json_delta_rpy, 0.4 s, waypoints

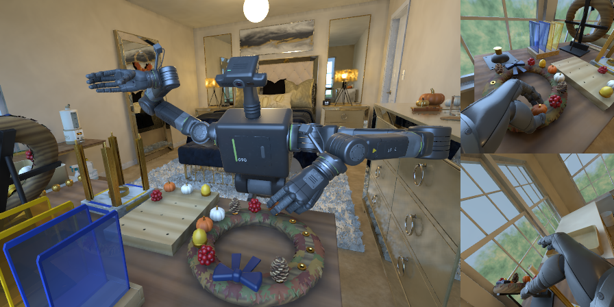R 431 -382 396, 98 2 -18, 5 -99 15, 96, tips 15 -12 123, 21 106 124, 4 106 125, -13 107 122, -28 104 102. L 455 153 63, -16 -62 -77, -97 24 0, 18, tips 16 -29 123, 24 -60 125, 6 -63 125, -10 -43 56, -22 -42 51. Base. Camera 992 247 357, -89 -36 -27, -36 93 -4

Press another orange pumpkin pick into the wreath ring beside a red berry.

{"right": {"position": {"x": -0.5, "y": 0.0, "z": 0.2}, "rotation": {"roll": 0.0, "pitch": -0.1, "yaw": 0.0}}, "left": {"position": {"x": -0.2, "y": 0.6, "z": -10.9}, "rotation": {"roll": 0.0, "pitch": -0.1, "yaw": 0.0}, "grip": 0.03, "thumb": {"thumb_x": 2.3, "thumb_y": -25.4, "thumb_z": -9.3}, "index": {"index_x": -2.5, "index_y": 12.7, "index_z": -4.6}, "middle": {"middle_x": 0.1, "middle_y": 13.5, "middle_z": -6.1}, "ring": {"ring_x": -0.1, "ring_y": -0.2, "ring_z": -0.2}, "little": {"little_x": 0.4, "little_y": 0.0, "little_z": -0.1}}}
